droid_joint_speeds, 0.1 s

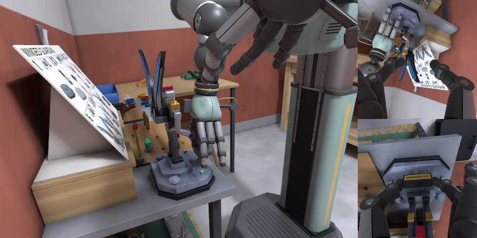R joints 91 -14 -107 74 -73 -4 89, 498 152 68, 17 1 -99, 2 100 1, 44, tips 0 -31 144, 23 85 143, 0 31 146, -23 78 145. L joints 124 77 -115 96 -66 37 -36, 547 370 303, 26 -61 -75, 92 40 -1, 44, tips 0 32 145, 23 -103 129, 0 -30 147, -23 -102 129. Torso joints 747. Base. Camera 706 629 345, -29 -89 -34, -94 34 -8

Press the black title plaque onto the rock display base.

[0.00, 0.00, 0.00, 0.00, 0.00, 0.00, 0.00, 0.77, 0.000, 0.000, 0.000, 0.000, 0.000, 0.000, 0.000, 0.000, 0.000, 0.000, 0.000, 0.000, 0.00, 0.00, 0.00, 0.00, 0.00, 0.00, 0.00, 0.65, 0.000, 0.000, 0.000, 0.000, 0.000, 0.000, 0.000, 0.000, 0.000, 0.000, 0.000, 0.000, 0.000, 0.000, 0.000, 0.00]
